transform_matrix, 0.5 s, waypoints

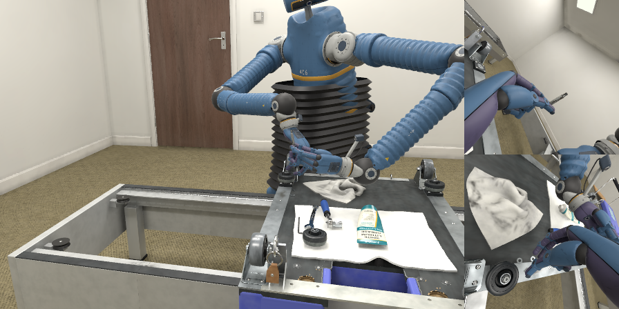R 548 444 85, 10 -20 -98, -12 97 -21, 31, tips 15 14 145, 23 60 142, 6 61 142, -8 31 71. L 628 547 202, 40 -88 27, -90 -42 -5, 0, tips 18 -32 144, 14 -53 143, 7 -36 67, -10 -36 57. Camera 1417 1496 517, -49 -83 -27, -86 51 -2
right matrix: -0.988 -0.122 0.095 0.548 -0.139 0.971 -0.196 0.444 -0.069 -0.207 -0.976 0.085; gripper: 0.031; thumb: 0.015 0.014 0.145; index: 0.023 0.060 0.142; middle: 0.006 0.061 0.142; ring: -0.008 0.031 0.071
left matrix: -0.159 -0.904 0.397 0.628 0.227 -0.424 -0.877 0.547 0.961 -0.049 0.272 0.202; gripper: 0.000; thumb: 0.018 -0.032 0.144; index: 0.014 -0.053 0.143; middle: 0.007 -0.036 0.067; ring: -0.010 -0.036 0.057

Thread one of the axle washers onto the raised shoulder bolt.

right matrix: -0.916 -0.386 0.110 0.550 -0.401 0.890 -0.215 0.444 -0.015 -0.241 -0.970 0.080; gripper: 0.018; thumb: 0.015 0.023 0.145; index: 0.024 0.057 0.142; middle: 0.006 0.058 0.142; ring: -0.009 0.032 0.071
left matrix: -0.159 -0.904 0.397 0.628 0.227 -0.424 -0.877 0.547 0.961 -0.049 0.273 0.202; thumb: 0.017 -0.053 0.142; index: 0.019 -0.029 0.131; middle: 0.007 -0.036 0.066
